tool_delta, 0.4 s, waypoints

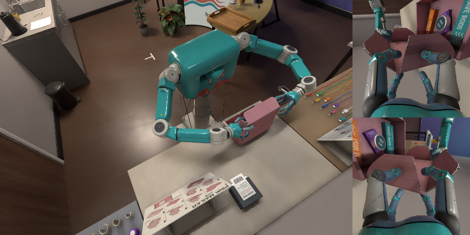R 290 828 479, 83 36 42, 54 -70 -46, 57, tips 0 -35 123, 35 0 123, 0 35 123, -36 0 123. L 490 828 585, -80 36 -47, -10 71 70, 56, tips 0 35 123, 35 0 123, 0 -35 123, -35 0 123. Base. Camera 1035, -9 82 56, 99 11 0

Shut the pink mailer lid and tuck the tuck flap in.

R520459506490490464499t500500500i500500500m500500500r500500501 L520541506510490536501t500500500i501500500m500499500r499500500 B500500500
